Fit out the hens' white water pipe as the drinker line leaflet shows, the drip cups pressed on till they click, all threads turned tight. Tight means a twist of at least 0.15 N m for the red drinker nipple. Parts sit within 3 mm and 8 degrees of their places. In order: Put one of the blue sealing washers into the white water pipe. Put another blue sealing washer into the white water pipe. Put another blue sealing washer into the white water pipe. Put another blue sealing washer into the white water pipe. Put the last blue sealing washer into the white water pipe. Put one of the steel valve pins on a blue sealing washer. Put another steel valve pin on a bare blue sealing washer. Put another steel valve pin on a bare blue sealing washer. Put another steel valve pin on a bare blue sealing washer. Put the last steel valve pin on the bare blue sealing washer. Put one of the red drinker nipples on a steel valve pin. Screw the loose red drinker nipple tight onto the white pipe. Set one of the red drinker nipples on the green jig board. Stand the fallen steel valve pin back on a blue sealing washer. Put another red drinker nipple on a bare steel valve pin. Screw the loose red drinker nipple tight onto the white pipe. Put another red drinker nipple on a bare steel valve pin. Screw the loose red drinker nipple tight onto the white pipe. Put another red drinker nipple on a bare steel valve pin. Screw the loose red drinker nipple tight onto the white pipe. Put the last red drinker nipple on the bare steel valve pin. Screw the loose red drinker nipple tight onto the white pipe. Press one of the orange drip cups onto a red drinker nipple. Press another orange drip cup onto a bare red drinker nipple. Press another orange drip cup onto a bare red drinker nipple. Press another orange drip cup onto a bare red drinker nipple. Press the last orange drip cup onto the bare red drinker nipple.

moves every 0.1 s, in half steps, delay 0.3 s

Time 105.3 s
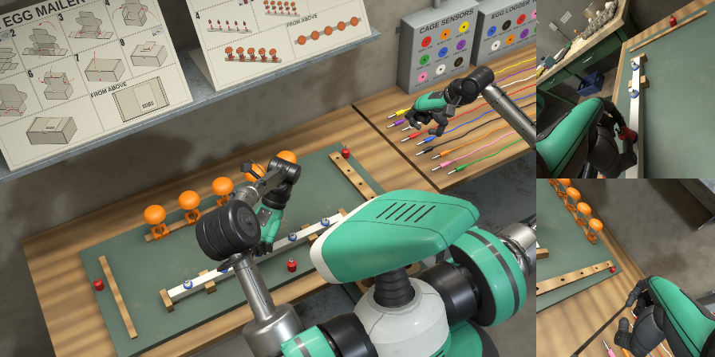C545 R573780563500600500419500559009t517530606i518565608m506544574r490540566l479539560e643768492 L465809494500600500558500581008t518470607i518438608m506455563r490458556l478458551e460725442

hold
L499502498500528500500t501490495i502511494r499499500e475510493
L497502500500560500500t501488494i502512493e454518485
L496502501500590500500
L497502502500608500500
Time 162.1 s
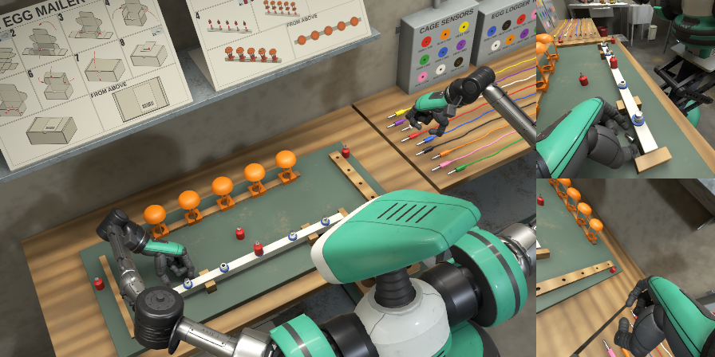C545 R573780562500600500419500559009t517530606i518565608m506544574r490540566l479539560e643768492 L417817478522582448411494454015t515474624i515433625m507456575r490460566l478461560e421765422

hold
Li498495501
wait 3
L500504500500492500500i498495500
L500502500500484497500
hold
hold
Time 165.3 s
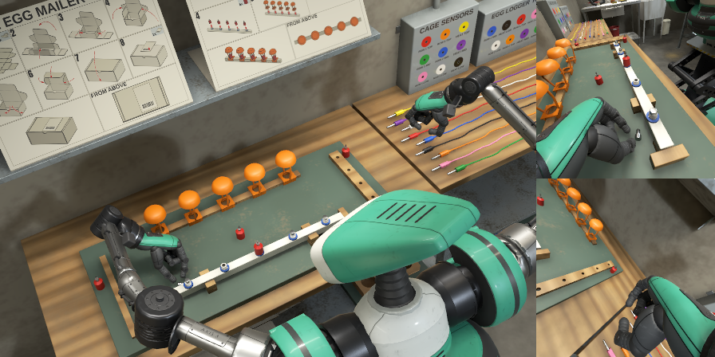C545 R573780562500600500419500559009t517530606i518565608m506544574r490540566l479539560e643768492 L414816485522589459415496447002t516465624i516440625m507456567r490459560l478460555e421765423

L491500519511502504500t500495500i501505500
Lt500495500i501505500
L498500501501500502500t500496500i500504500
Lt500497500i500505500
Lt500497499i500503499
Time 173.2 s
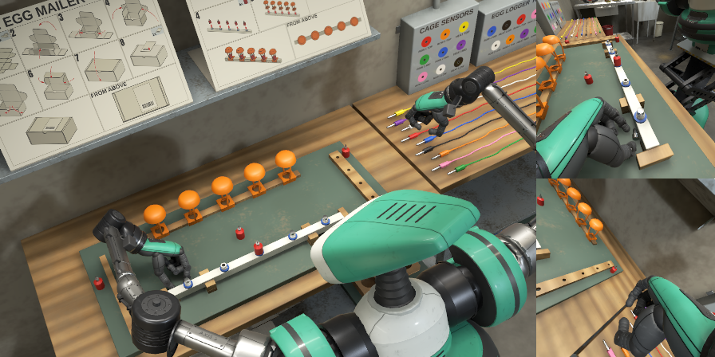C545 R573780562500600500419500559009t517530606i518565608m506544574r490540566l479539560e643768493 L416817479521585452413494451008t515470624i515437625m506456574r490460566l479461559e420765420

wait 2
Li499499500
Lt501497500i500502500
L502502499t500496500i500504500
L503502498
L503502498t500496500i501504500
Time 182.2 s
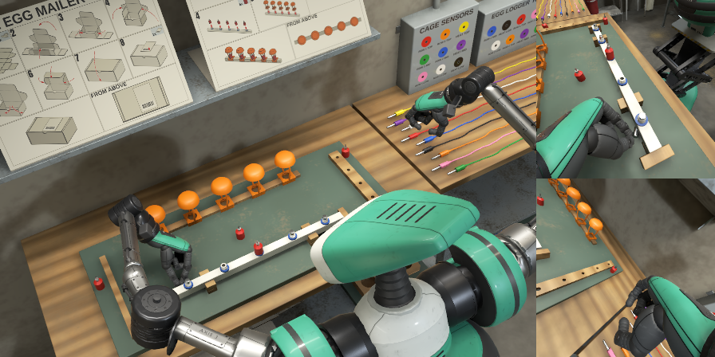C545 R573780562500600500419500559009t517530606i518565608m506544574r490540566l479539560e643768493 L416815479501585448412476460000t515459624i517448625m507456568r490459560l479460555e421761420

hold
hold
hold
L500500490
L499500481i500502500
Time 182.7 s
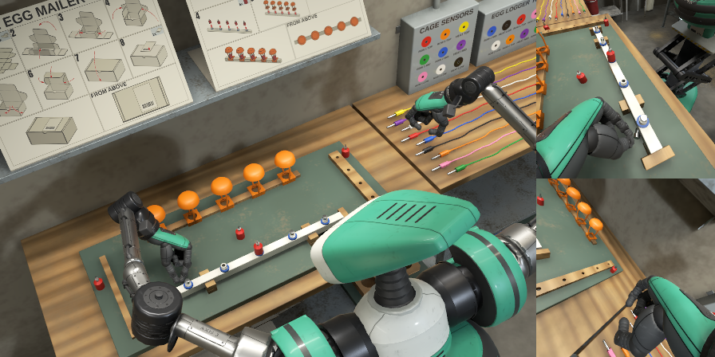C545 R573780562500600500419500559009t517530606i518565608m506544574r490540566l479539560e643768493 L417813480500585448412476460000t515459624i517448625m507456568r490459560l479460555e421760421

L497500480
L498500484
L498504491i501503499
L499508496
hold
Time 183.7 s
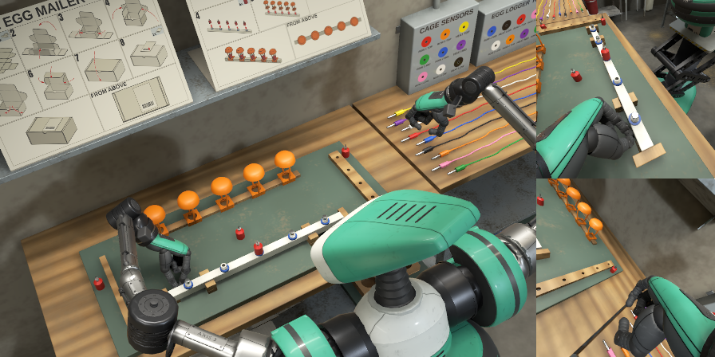C545 R573780562500600500419500559009t517530606i518565608m506544574r490540566l479539560e643768493 L416814476501585448412476460000t515460624i518449625m507456568r490459560l479460555e420760417

L492502503
L492502503
L494500505
L494498505
L495498504
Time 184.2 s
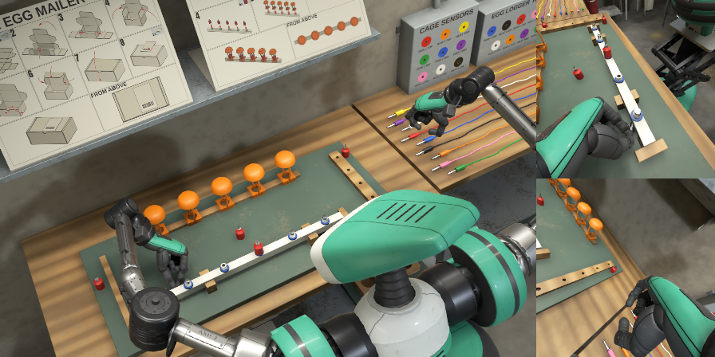C545 R573780562500600500419500559009t517530606i518565608m506544574r490540566l479539560e643768493 L414815477501585448412476459000t515460624i517448626m507456568r490459560l479460555e420761419

L494500502
L497498502
L498496504
L501492504
L501492504
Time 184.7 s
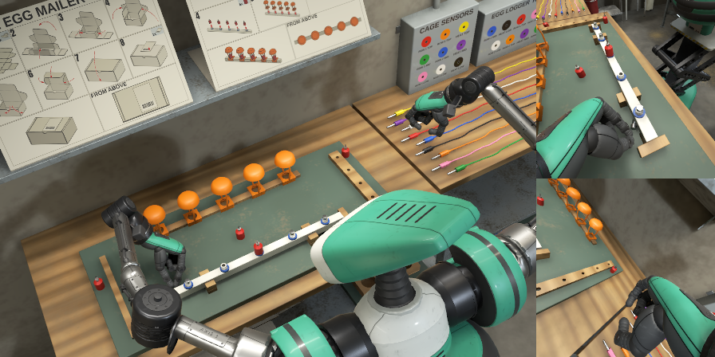C545 R573780562500600500419500559009t517530606i518565608m506544574r490540566l479539560e643768493 L413815478501585448412476460000t515460624i517448626m507456568r490459560l479460555e421761421

L500492507
L500494507
L502496506
hold
L500498500
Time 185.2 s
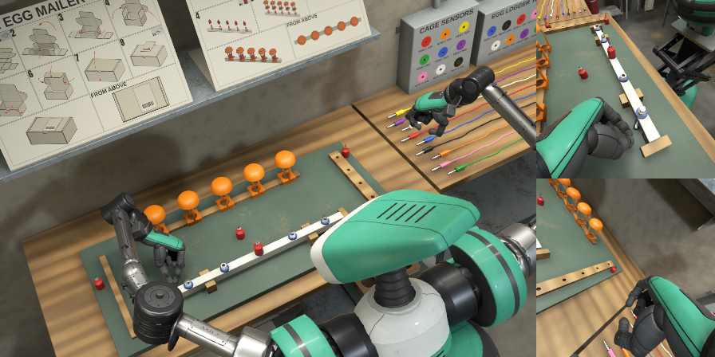C545 R573780562500600500419500559009t517530606i518565608m506544574r490540566l479539560e643768493 L413813480500585448412476459000t515460624i517448626m507456568r490459560l479460555e421761422

hold
L500500497
L508500491
L517500482
L517500480
L514502482
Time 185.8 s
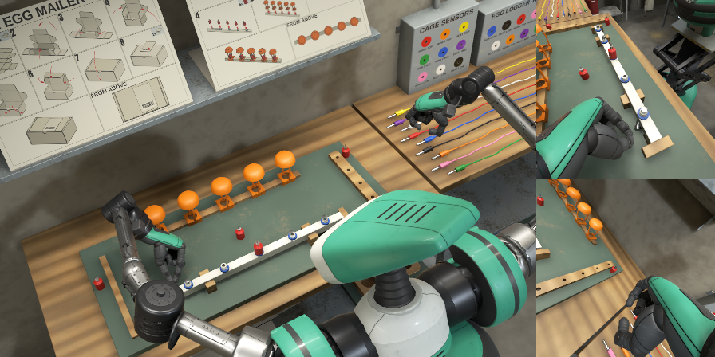C545 R573780562500600500419500559009t517530606i518565608m506544574r490540566l479539560e643768493 L413813480500585448412476460000t515460624i517448626m507456568r490459560l479460555e422761423

L507506490
L504508495
L502506499
L502504499e501494502
hold
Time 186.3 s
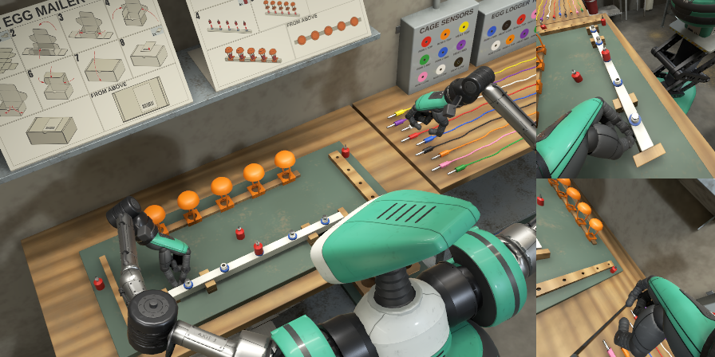C545 R573780562500600500419500559009t517530606i518565608m506544574r490540566l479539560e643768492 L416813476500585448412475460000t515460624i517448626m507456568r490459560l479460555e420761417

hold
L499502498
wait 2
L500502500
L500502503
L499502506
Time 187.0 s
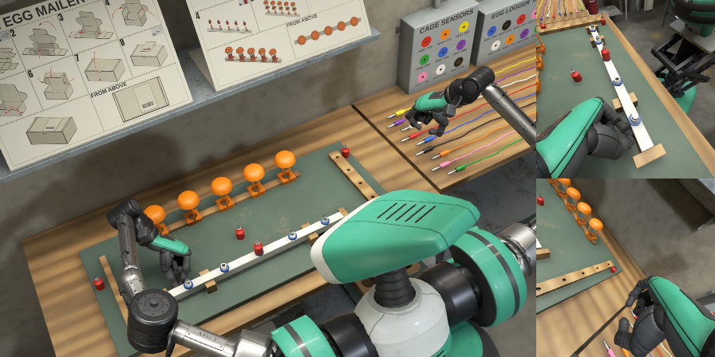C545 R573780562500600500419500559009t517530606i518565608m506544574r490540566l479539560e643769493 L416814476501585448412476460000t515460624i518449625m507456568r490459560l479460555e420760417

L500504507
L500504507
L500502507
L499502506t501497498
L501502504i500501499
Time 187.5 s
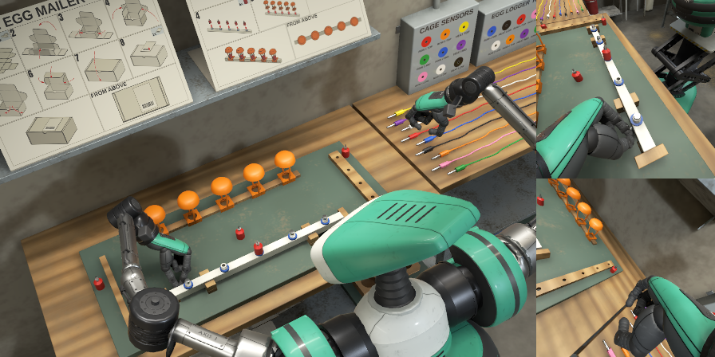C545 R573780562500600500419500559009t517530606i518565608m506544574r490540566l479539560e643769493 L417814477501585448412476460000t515460624i518449625m507456568r490459560l479460555e420760418

L500502503
Lt500497499
Li500501500
hold
hold
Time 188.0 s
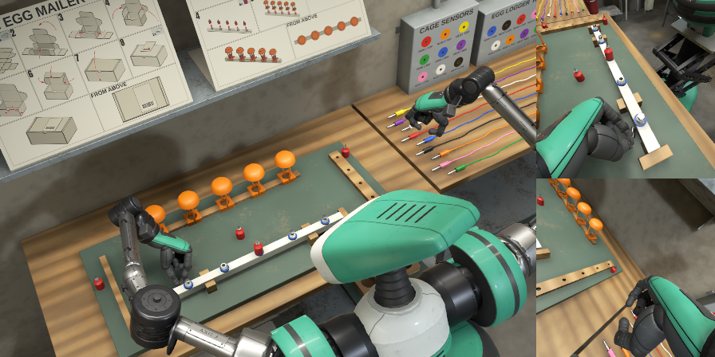C545 R573780562500600500419500559009t517530606i518565608m506544574r490540566l479539560e643769493 L417815479501585448412476460000t515460623i517448625m507456568r490459560l479460555e421760420

L500500500t500502501i500498501m500500507r500501506l500501505
L500498500t500501501
L501496502
L501496502t500498500i499500500
L501494502t500497500
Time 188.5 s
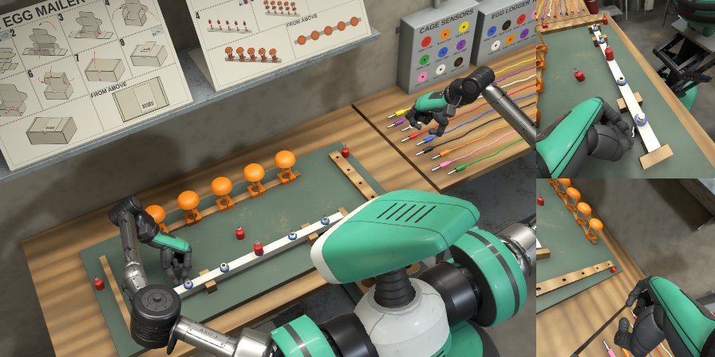C545 R573780562500600500419500559009t517530606i518565608m506544574r490540566l479539560e643769493 L416815479501585448412476460000t514461623i517448625m507456569r490459561l479460556e421760420

L500490500t501499499i500504499m500500499
L500492500t501494497i501508497m500500497r500500498l500500498
Lt502490496i503513495r500500497l501500497
Lt501492498i501508497m500500497r500500497
Lt501498499i500502499m500500497r500500497l501499497
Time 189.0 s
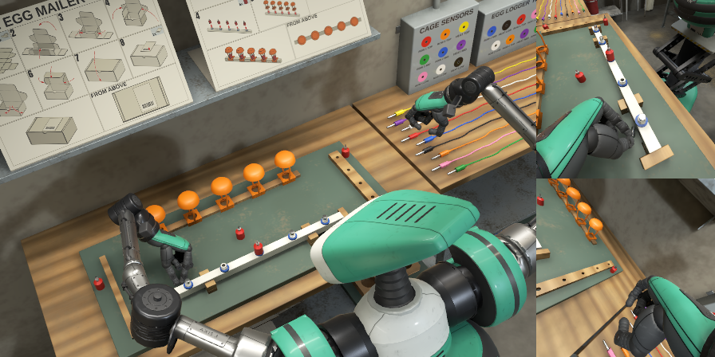C545 R573780562500600500419500559009t517530606i518565608m506544574r490540566l479539560e643769493 L417814479501585448412476460000t514460624i517447626m507456574r490460566l479461560e421760420

Lm500500497r500500497
L500498493m500500497
L501498484r500499498l500500499
L500500483r500499499
L500502487
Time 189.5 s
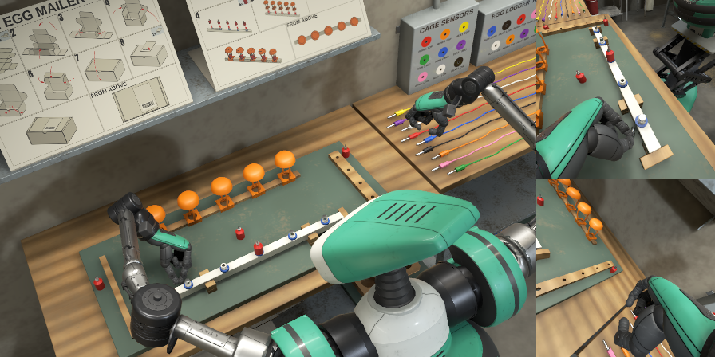C545 R573780562500600500419500559009t517530606i518565608m506544574r490540566l479539560e643769493 L416813479501585448412476460000t515460623i517449625m507456569r490460562l479460555e421760420

L501506494
L499508498
L499508498
L500504500
L500502503
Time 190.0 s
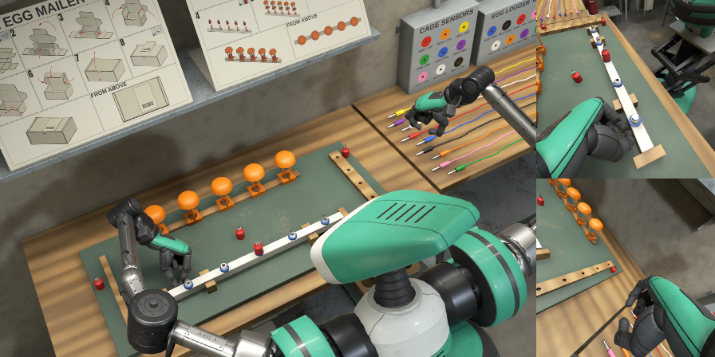C545 R573780562500600500419500559009t517530606i518565608m506544574r490540566l479539560e643769493 L417814476501585448412476460000t515461623i517449625m507456568r490459560l479460555e420760417

L500500507
L502498509m500500501
L502498509
L502498509
L502500509
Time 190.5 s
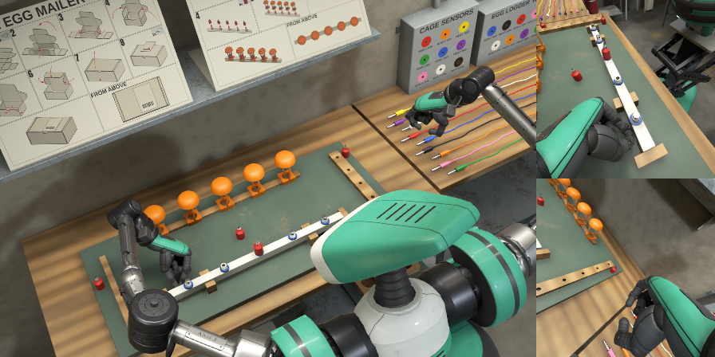C545 R573780562500600500419500559009t517530606i518565608m506544574r490540566l479539560e643769493 L416815477501585448412476459000t515461623i517449625m507456568r490459560l479460555e420761418

L502500509
L502498509
L502498509
L502500509
L502500509
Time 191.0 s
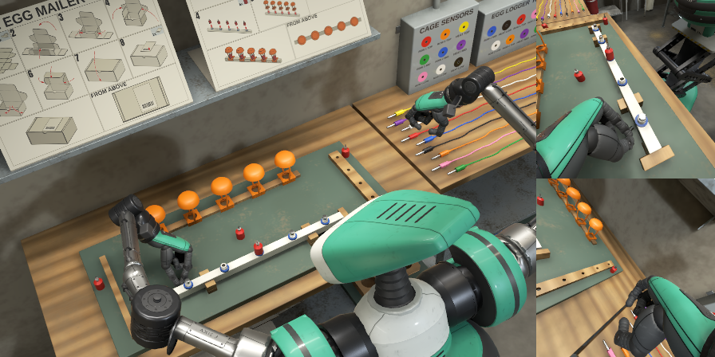C545 R573780562500600500419500559009t517530606i518565608m506544574r490540566l479539560e643769493 L417815479501585448412476460000t515461623i517449625m507456568r490459560l479460555e421761420

L500500507
L501500504
L501498502
L501496502
L501494502
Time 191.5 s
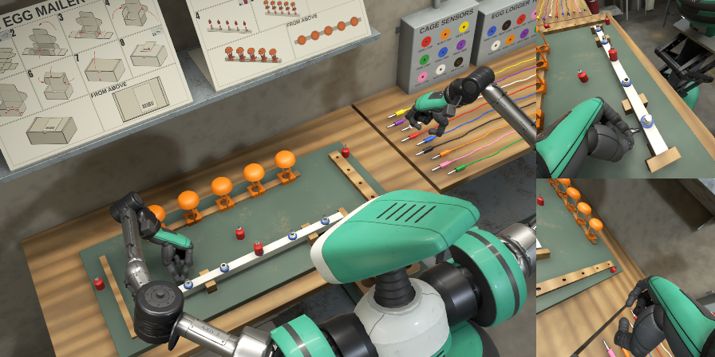C545 R573780562500600500419500559009t517530606i518565608m506544574r490540566l479539560e643769493 L417815482501585448412476459000t515461623i517449625m507456568r490459560l479460555e422761423

L500492503
L498490501
hold
hold
hold
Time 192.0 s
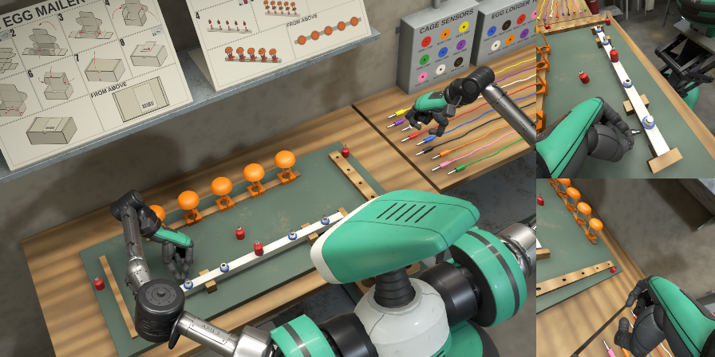C545 R573780562500600500419500559009t517530606i518565608m506544574r490540566l479539560e643769493 L417814483500585448412476460000t515461623i517449625m507456568r490459560l479460555e422761424

L506498498501506492500t500499500i500501500r500500501l500500501
L511498494502512483500t500503500i499495501m500501502r500500502l500500502
L511498494506516478500t500509501i499489501m500501505r500501505e503506508
L508498494507516480500t500511500i498487500m500500505r500501505l500500502
L506498495503510488500t500508501i499490500r500501503l500500502
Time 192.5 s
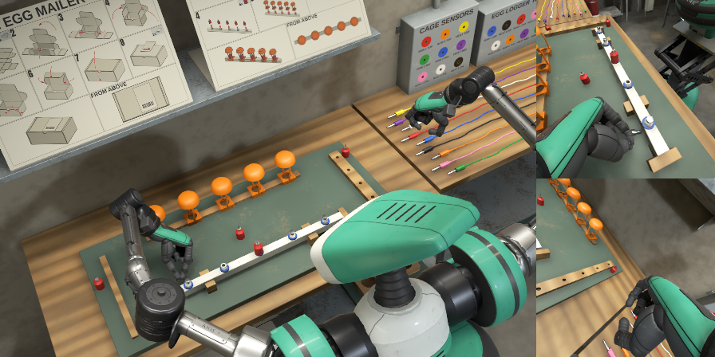C545 R573780562500600500419500559009t517530606i518565608m506544574r490540566l479539560e643769493 L417813483501585448411477461000t515461623i517449625m507456568r490459560l479460555e422761424

L504504495r500500502
Ll500500502
L500502497500500500500t500499500
hold
L502502499l501501501
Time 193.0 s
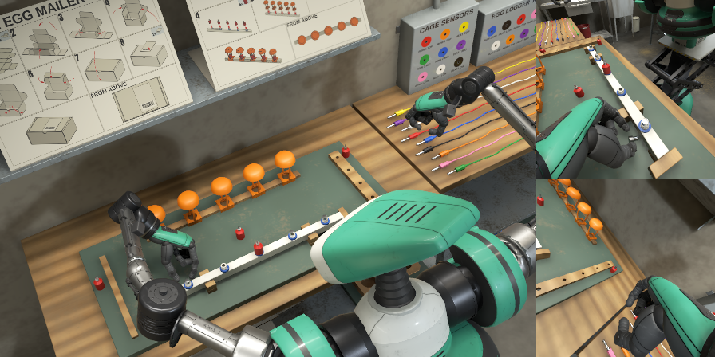C545 R573780562500600500419500559009t517530606i518565608m506544574r490540566l479539560e643768492 L420813481508586450405491469011t515471624i515435626m507456574r490460566l478460558e422763425

L502506499
L500510500
L500512500
L500512500
hold
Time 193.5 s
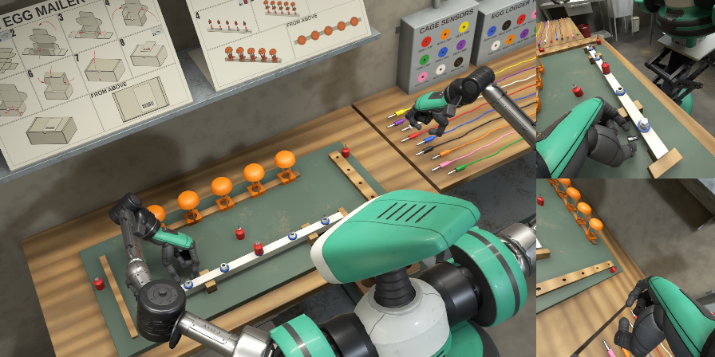C545 R573780562500600500419500559009t517530606i518565608m506544574r490540566l479539560e643768492 L420814481508586450405491469010t515471624i515435626m507456574r490460566l479461560e422763425

hold
L502500499
hold
hold
L499500498503506500500t501499500i500502500
L500500497503512500500t500496500i500505500
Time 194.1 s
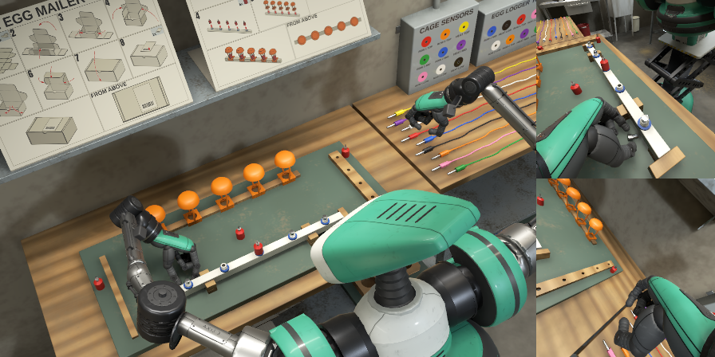C545 R573780562500600500419500559009t517530606i518565608m506544574r490540566l479539560e643768492 L420816481508586450405491469010t515471624i515435626m507456574r490460566l479461560e422764425

L500500497503510500500t500496500
Lt500496500i500505500
Lt500496500i501505500
Lt500496500i501505500
L500500500t500496500i501506500
Lt500498499i500504498r500500499
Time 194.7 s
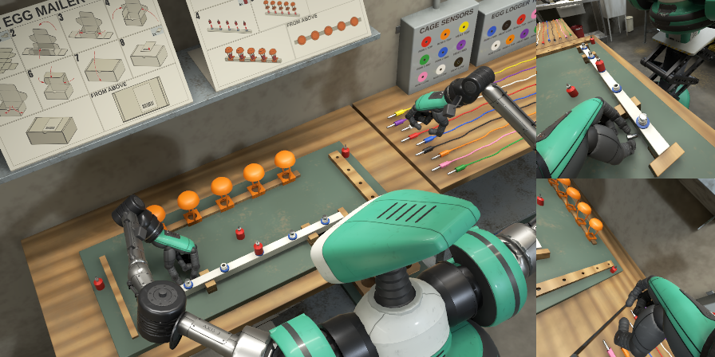C545 R573780562500600500419500559009t517530606i518565608m506544574r490540566l479539560e643768492 L420817481505587452404491475004t515467624i516440626m507456574r490460566l479461560e422764425

L502502499t501494498i501508497m500500498r500500498l500500498
Lt501490496i502511495m500500497r500500497
Lm500500497r500500497l501500497
Lt501488496i502511496m500500497r500500497
Lm500500497r500500497l501499497
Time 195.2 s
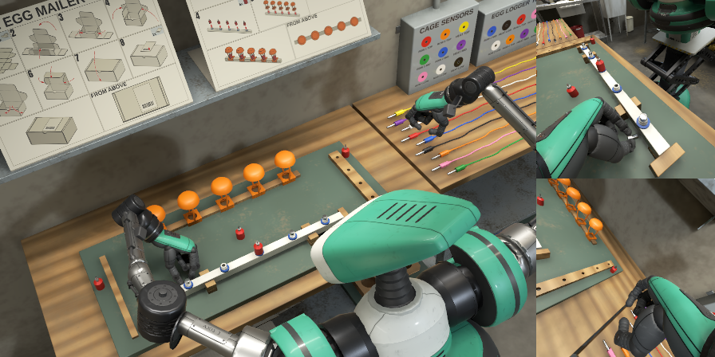C545 R573780562500600500419500559009t517530606i518565608m506544574r490540566l479539560e643768492 L420817481505587452404491475000t515465624i516444626m507456574r490460566l479461559e422764425

Lm500500497r500500497
Lm500500497r500500497l500500498
L498500501m500500497r499500497l500500498
L498498504
L499498508500498500500t502488496m500500497r500499498l500499498
